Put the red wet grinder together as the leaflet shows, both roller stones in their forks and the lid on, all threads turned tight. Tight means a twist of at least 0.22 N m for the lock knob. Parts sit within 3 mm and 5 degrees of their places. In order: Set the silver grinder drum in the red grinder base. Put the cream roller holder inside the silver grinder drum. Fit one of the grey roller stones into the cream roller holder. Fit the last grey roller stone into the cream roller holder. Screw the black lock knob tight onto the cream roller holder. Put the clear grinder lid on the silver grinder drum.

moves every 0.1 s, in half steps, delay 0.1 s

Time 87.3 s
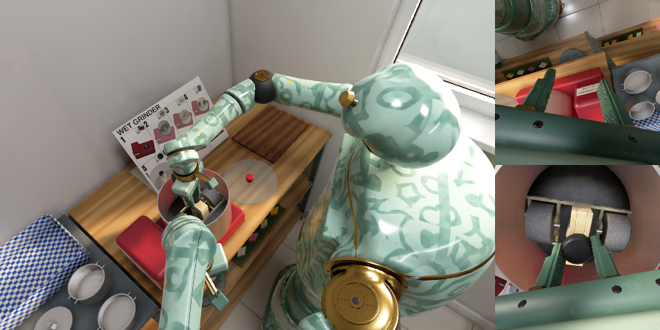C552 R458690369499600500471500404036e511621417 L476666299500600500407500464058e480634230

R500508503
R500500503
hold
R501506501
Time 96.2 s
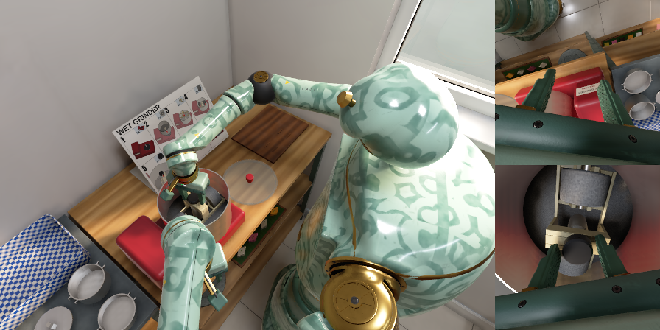C552 R458692370500600500402500518048e511621416 L475666299500600500407500464058e480634230

R500498500499384499500
R500500500499384499500
R500498500499386501500
R501498499500386500500
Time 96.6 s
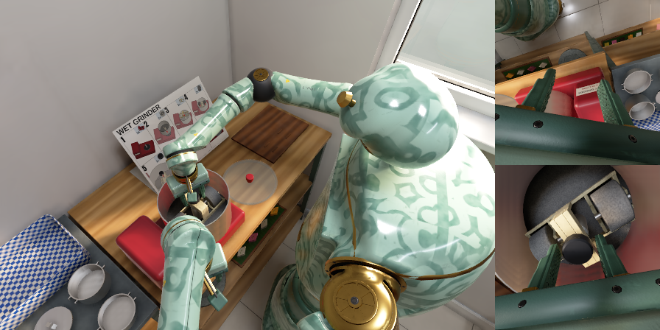C552 R457692370500600500421500439048e511618415 L475666299500600500407500464058e480634230

R501500499499392499487
R501500499499430499500
R501500501500472500500
hold
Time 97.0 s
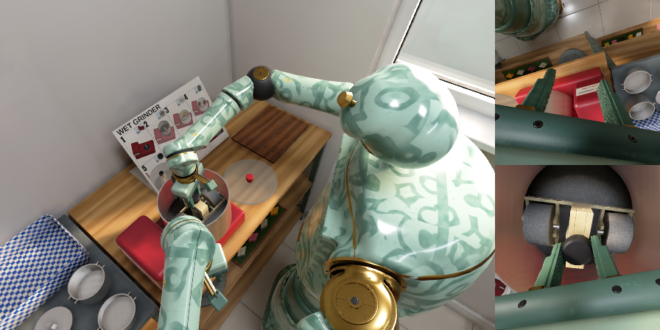C552 R458692370500600500470500404036e510616414 L475666299500600500407500464058e480634230

R501500501500508500500
R501500501500548500500
R501500501500590500500
R501500501501612501500e501514504
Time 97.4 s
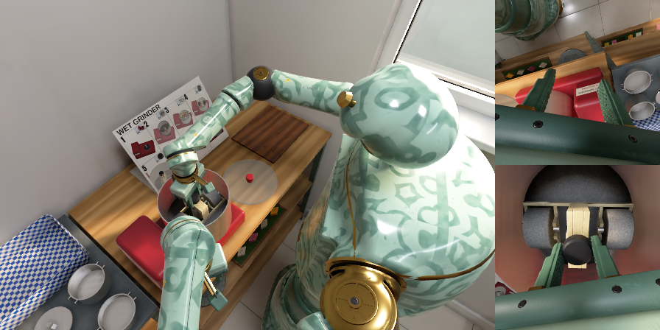C552 R458692370500600500451500413036e510616415 L475666299500600500407500464058e480634230

R501500501503614500500
R501500501500616500500
R501500501500616500500
R501498501503616500500
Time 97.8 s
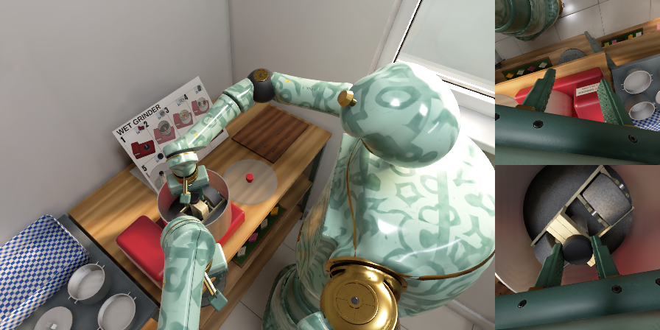C552 R457692370500600500403500477036e511619415 L475666299500600500407500464058e480634230

R501498501503616500500
R501498501501616501500
R501498501501614501500e504520507
R503498500501614501500
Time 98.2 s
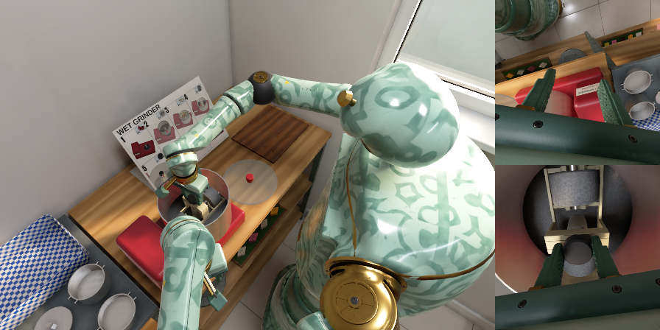C552 R457692370500600500417500557037e511621416 L475666299500600500407500464058e480634230

R503498500500616500500
R503498500500616500500
R503498500501616501500
R503498500501616501500
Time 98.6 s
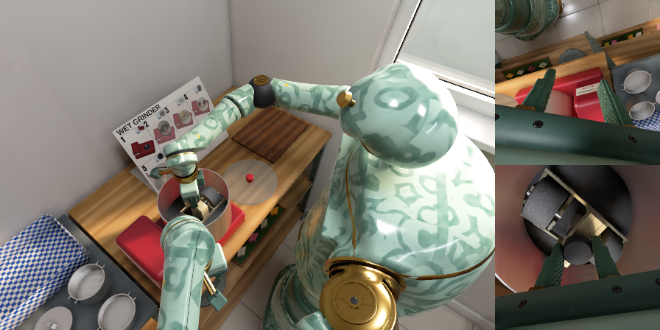C552 R457692370500600500486500599037e511625417 L475666299500600500407500464058e480634230

R503498500500616500500
R503498500501614499500
R503498500501614499500
R501498499501616501500
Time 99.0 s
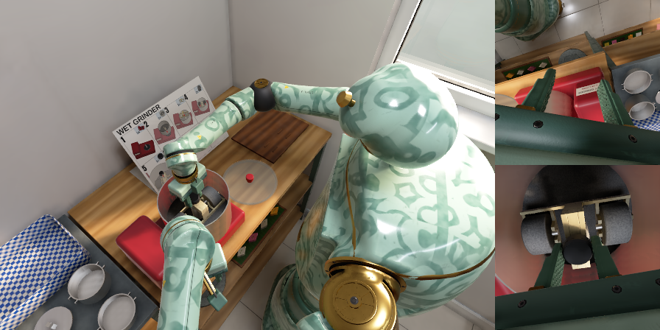C552 R457692370500600500564500577037e512628417 L475666299500600500407500464058e480634230

R501498499501616501500e504526499
R501498499500616500500
R501498499500616500500
R501498499500614500500
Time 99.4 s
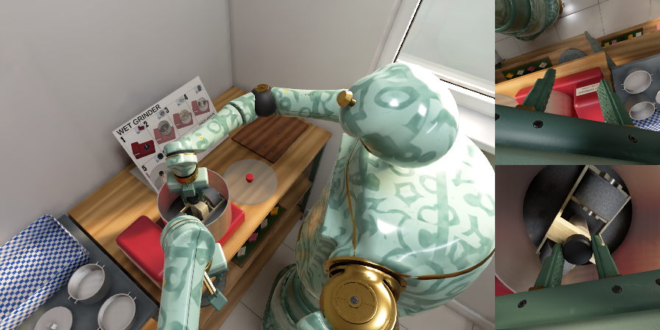C552 R457692370500600500600500504037e513633417 L475666299500600500407500464058e480634230

R501498499500614500500
R501498499500616500500
R501498499500608500500
R501498499500568500500
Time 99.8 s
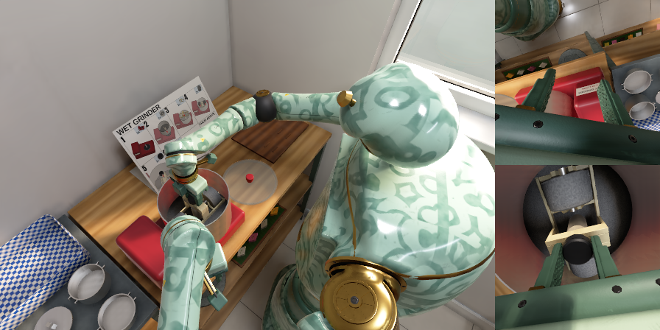C552 R457692370500600500571500429037e514638416 L475666299500600500407500464058e480634230

R501498499500526500500
hold
R501498499500500500500
hold
R501498499500500500511
hold
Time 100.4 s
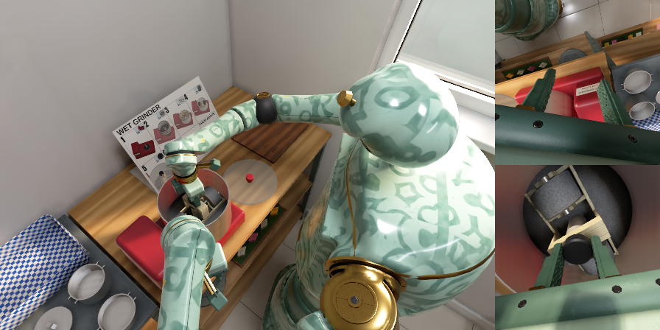C552 R458692370500600500555500416037e514640416 L475666300500600500407500464058e480634231

hold
hold
R500500500500492500500
R500500500500454500500
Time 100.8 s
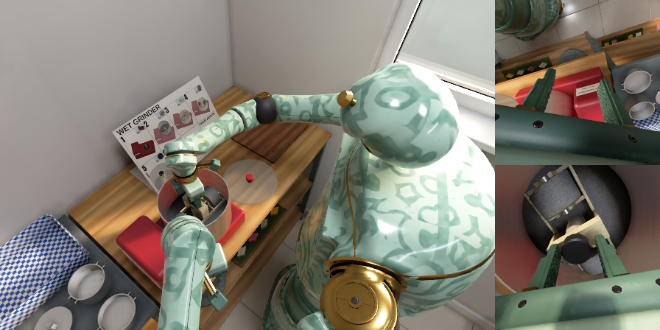C552 R458692370500600500555500416048e514639416 L475666299500600500407500464058e480634230

R500498500500412500500
R501498501500390500500
R501500501499384499500
R501500501499384499500
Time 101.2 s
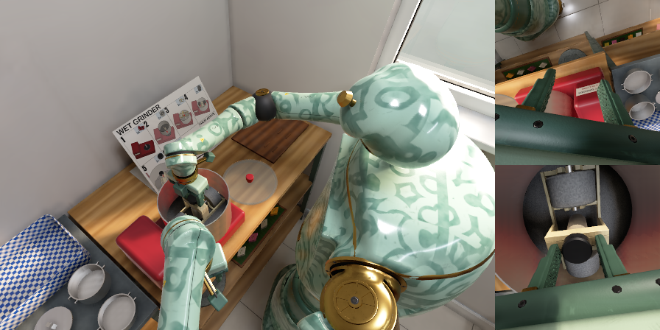C552 R457692370500600500589500455048e513636416 L475666299500600500407500464058e480634230

R500498500497386500500e497484503
R501498499499386501500
R503500500500384500500
R501498501500384500500
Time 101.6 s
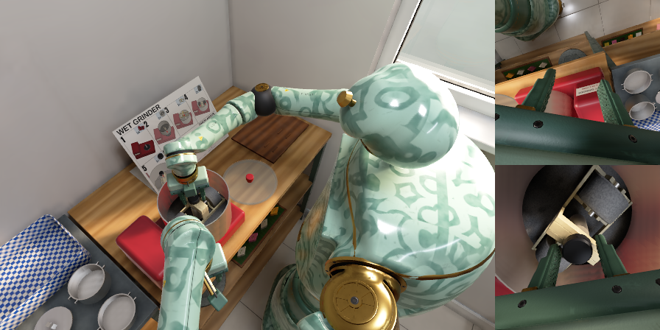C552 R458692370500600500594500535048e512632417 L475666299500600500407500464058e480634231

R500498500499386499500
R500498500499386499500
R501498499497384500500
R500498500497384500500
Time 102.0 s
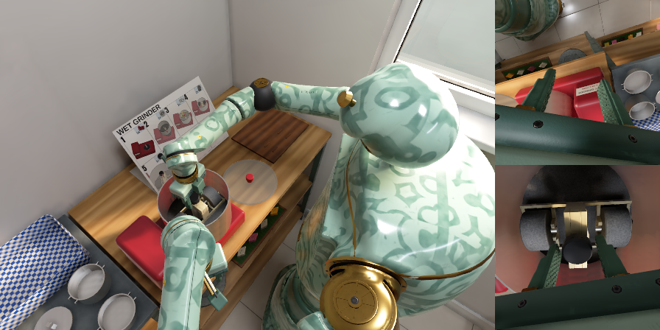C552 R458692370500600500537499593048e512627417 L475666299500600500407500464058e480634231

R501500501500386500500
R500498500500386500500
R501498499499384499500e499490499
R500498500497384500500
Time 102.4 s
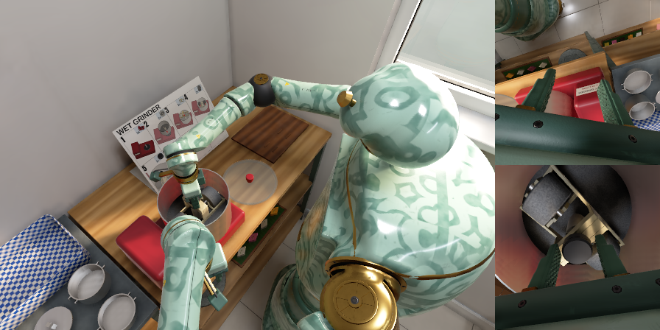C552 R458692370500600501456499590048e511623416 L475666299500600500407500464058e480634231

R501500501497386500500
R501500501499386499500
R501500499500384500500
R500498500500384500500
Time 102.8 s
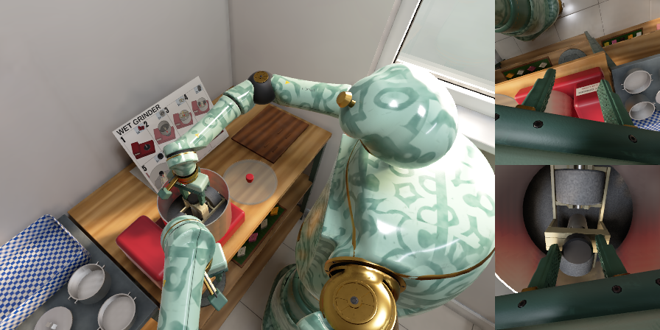C552 R458692370500600500404500528048e511621416 L475666300500600500407500464058e479634231

R500498500499386499500
R500498500499386499500
R500498500497384500500
R503500500499384499500
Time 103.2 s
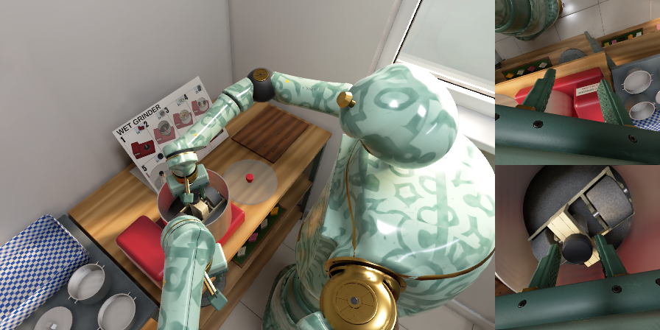C552 R457692370500600500414500448048e510618415 L475666299500600500407500464058e479634231

R503500500500392500487
R500498500500432500500
R501498501500474500500
hold
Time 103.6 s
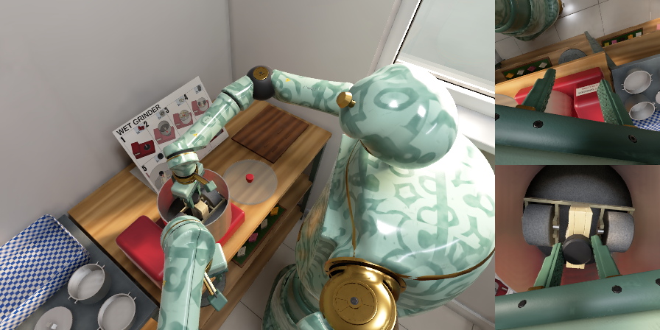C552 R457692370500600500469500405037e510616414 L475666299500600500407500464058e479634230

R501498501500508500500
R501498501500546500500
R501498501500588500500
R501498501501612501500e501512504
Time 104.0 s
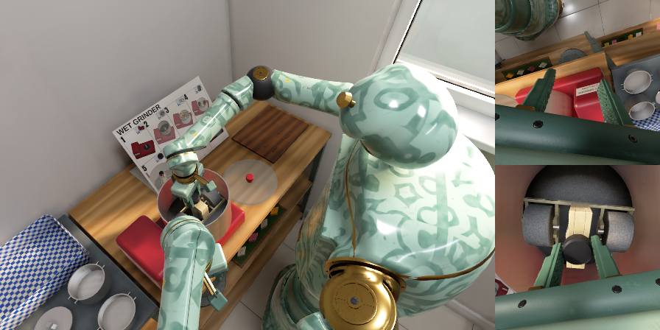C552 R457692370500600500459500409037e510616414 L475666299500600500407500464058e479634230

R501498501501616501500
R501498501501616501500
R501498501500616500500
R501498501500616500500
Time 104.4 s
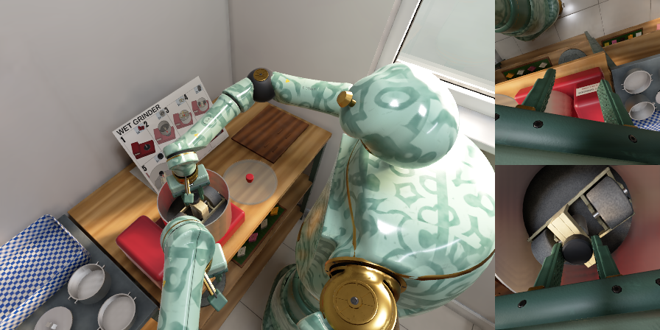C552 R457692370500600500406500467037e511619415 L475666299500600500407500464058e480634230

R501498501501616501500
R501498501503616500500e501518501
R503498500501616499500
R503498500500616500500
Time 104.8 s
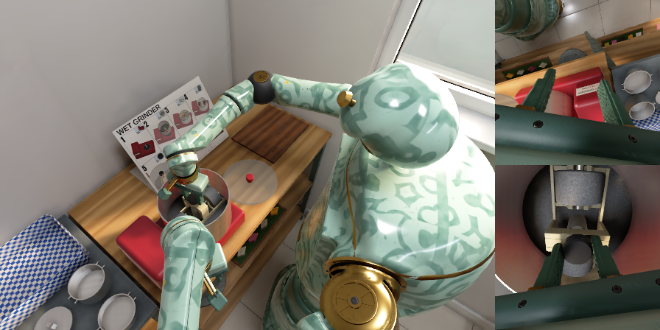C552 R457692370500600500408500538037e511621416 L475666299500600500407500464058e480634230

R503498500501614501500
R503498500501614501500
R503498500501616501500
R503498500500616500500
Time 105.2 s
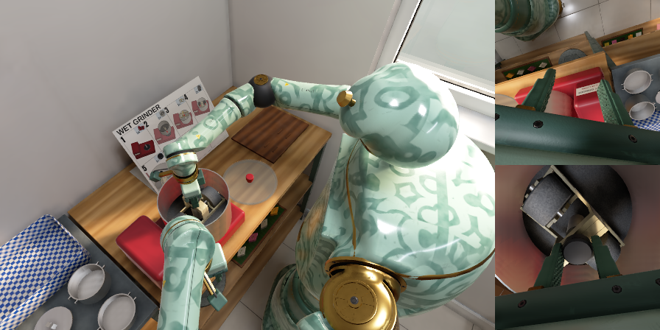C552 R457692370500600500476500597037e511625417 L475666299500600500407500464058e480634230

R503498500501616499500
R503498500501616499500
R501498499501614501500
R501498499501614501500
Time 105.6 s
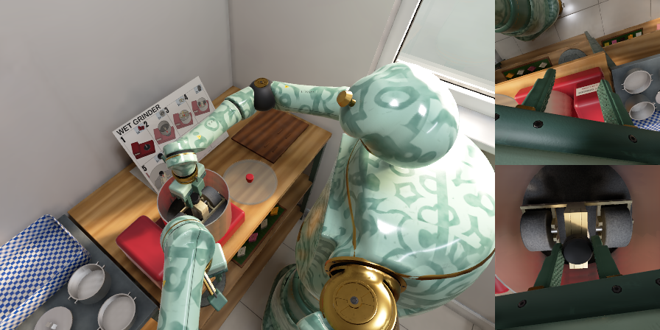C552 R457692370500600500556500583037e512628417 L475666299500600500407500464058e480634230

R501498499500616500500e501524499
R501498499500616500500
R501498499501614499500
R501498499501614499500
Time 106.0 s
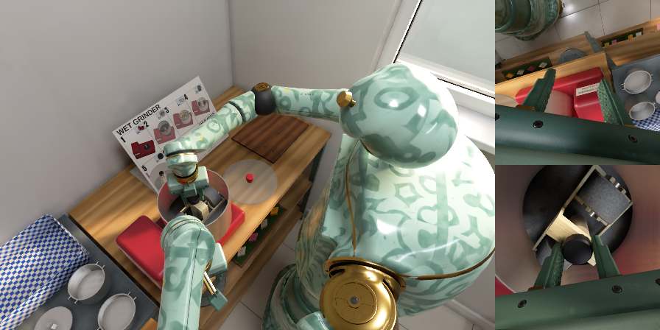C552 R457692370500600500597500525037e513633417 L475666300500600500407500464058e479634231

R501498499500616500500
R501496499501616501500e506528495
R501496499501608501500
R501498499500568500500
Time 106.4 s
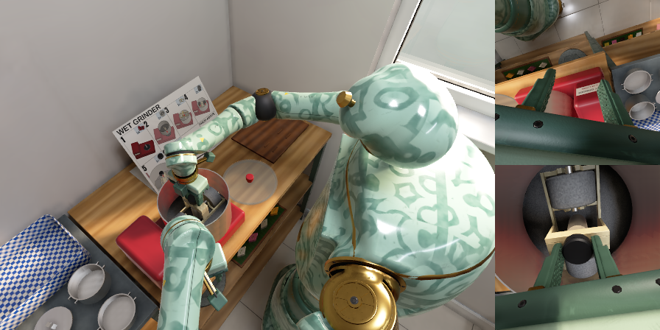C552 R457692370500600500578500437037e513637416 L475666299500600500407500464058e480634230

R501498499500526500500
hold
hold
R501498499500500500511
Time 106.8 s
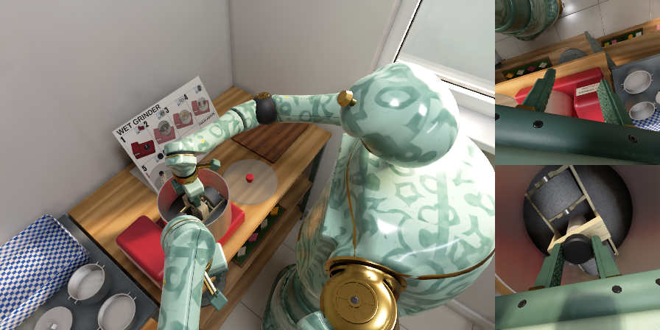C552 R457692370500600500555500416037e514640415 L475666300500600500407500464058e480634231

hold
hold
hold
R501498501500492500500
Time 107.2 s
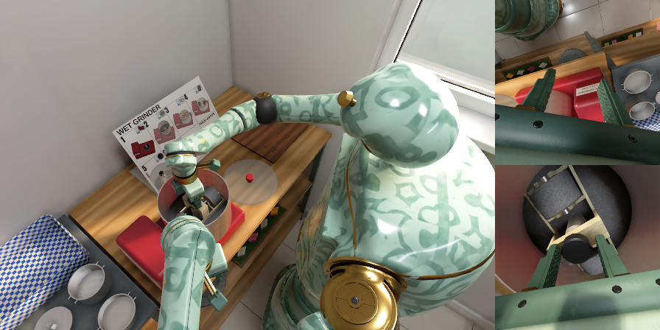C552 R458692370500600500555500416048e514639415 L475666299500600500407500464058e480634230

R501498501500454500500
R500500500499412501500
R501500499497390500500
R501498499499384499500
